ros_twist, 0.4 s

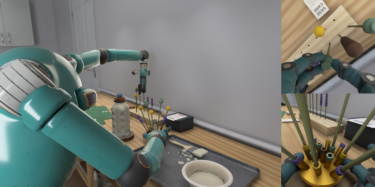R 478 216 34, 26 94 -21, 96 -23 14, 87, tips 0 -52 148, 12 76 146, -12 28 147. L 501 587 191, -4 -8 -100, 39 92 -9, 10, tips 0 13 144, 12 -14 146, -12 -13 146. Base. Camera 211 -711 447, 20 96 -21, 98 -21 -3

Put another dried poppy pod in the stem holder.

right_twist: {linear: {x: 0.000, y: 0.000, z: 0.000}, angular: {x: 0.00, y: 0.00, z: 0.00}}
right_gripper: {position: 0.071}
right_thumb: {thumb_x: 0.000, thumb_y: 0.000, thumb_z: 0.000}
right_index: {index_x: 0.000, index_y: 0.000, index_z: 0.000}
right_middle: {middle_x: 0.000, middle_y: 0.000, middle_z: 0.000}
left_twist: {linear: {x: 0.000, y: 0.000, z: 0.050}, angular: {x: 0.00, y: 0.00, z: 0.00}}
left_gripper: {position: 0.000}
left_thumb: {thumb_x: 0.000, thumb_y: 0.018, thumb_z: 0.013}
left_index: {index_x: 0.000, index_y: -0.013, index_z: 0.007}
left_middle: {middle_x: 0.000, middle_y: -0.016, middle_z: 0.009}
cmd_vel: {linear: {x: 0.000, y: 0.000}, angular: {z: 0.000}}
